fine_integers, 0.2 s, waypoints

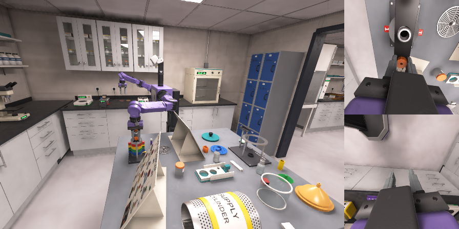R 450 -299 312, 0 0 -100, 98 19 0, 38. L 394 692 183, 0 0 -100, -98 18 0, 27. Base. Camera 462 1578 646, -32 -89 -32, -95 32 4
45027,-29853,31217,19973,24234,-29,3830,39433,69164,18347,20138,-24095,-7,2653,0,0,0

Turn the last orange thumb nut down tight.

45092,-29839,31193,19974,24234,-32,3830,39538,69205,18230,11707,-29139,-12,2170,-4,0,1
